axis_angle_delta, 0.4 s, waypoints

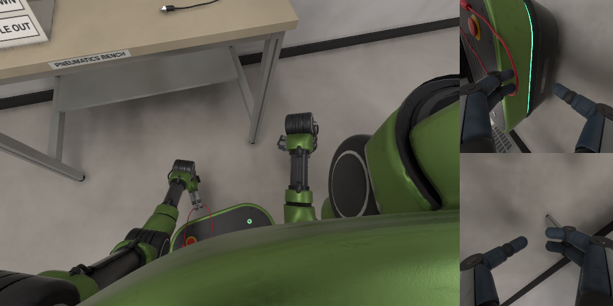R 346 -361 462, 26 7 -96, 67 71 23, 25, tips 0 -21 130, 12 21 130, -12 20 130. L 314 62 239, -65 0 -76, 76 0 -65, 55, tips 0 32 131, 12 -42 145, -12 -39 142. Base. Head -19 67. Camera 87 -20 1253, 37 -13 -92, -32 -95 0

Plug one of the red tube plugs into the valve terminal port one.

right position: 0.0 0.0 0.0; gripper: 2.5; thumb: 0.0 0.0 0.0; index: 0.0 0.0 0.0; middle: 0.0 0.0 0.0
left position: 0.0 0.0 -0.1; rotation: -0.08 -1.00 -0.03 0.1; gripper: 4.8; thumb: 0.0 -0.4 -0.2; index: 0.0 0.2 0.0; middle: 0.0 0.2 0.0
base: 0.0 0.0 0.0
